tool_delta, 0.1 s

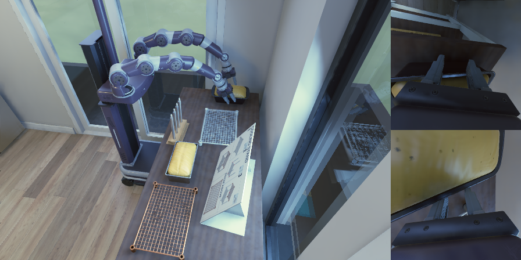R 220 935 1251, 50 87 1, 85 -49 -20, 37. L 242 928 1423, 29 94 -15, 94 -31 -13, 49. Base. Camera 1851, -2 69 72, 100 2 0

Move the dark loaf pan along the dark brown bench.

R510510473499504495500 L488496471499500493501 B500500500
